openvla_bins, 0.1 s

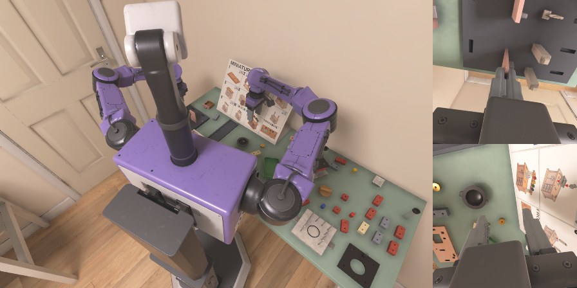R 184 -140 1032, 5 62 78, 69 -59 42, 51. L -201 -229 1209, 5 63 78, -70 58 -42, 4. Base. Camera 865, -5 -63 -78

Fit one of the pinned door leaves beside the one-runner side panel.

128 128 128 128 128 128 138 128 125 124 128 128 128 0 128 128 128
